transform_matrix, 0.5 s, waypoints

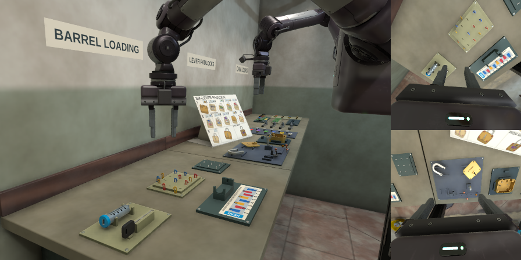R 418 -304 286, 0 0 -100, 0 -100 0, 110. L 534 309 192, 0 -1 -100, -79 -61 0, 42. Base. Camera 185 856 325, 42 -89 -19, -90 -43 3
right matrix: 1.000 0.000 -0.002 0.418 0.000 -1.000 0.002 -0.304 -0.002 -0.002 -1.000 0.286; gripper: 0.110
left matrix: 0.610 -0.793 -0.001 0.534 -0.793 -0.609 -0.006 0.309 0.004 0.005 -1.000 0.192; gripper: 0.042
base: 0.000 0.000 0.000

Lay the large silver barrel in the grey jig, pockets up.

right matrix: 1.000 0.000 -0.001 0.418 0.000 -1.000 0.001 -0.311 -0.001 -0.001 -1.000 0.287
left matrix: 0.136 -0.991 0.003 0.557 -0.991 -0.136 0.001 0.401 -0.001 -0.003 -1.000 0.141
